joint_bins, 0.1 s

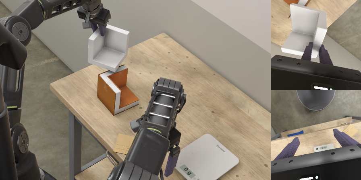R joints -61 3 -31 112 -16 76 36, 377 -86 281, 0 0 -100, 0 100 0, 110. L joints 40 27 29 69 -39 58 17, 626 511 254, 38 18 -91, -44 90 0, 22. Torso joints 595. Camera -250 -597 1310, 51 51 -69, 76 -64 9

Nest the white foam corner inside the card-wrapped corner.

128 128 128 128 128 128 128 255 108 126 119 137 114 136 176 42 128
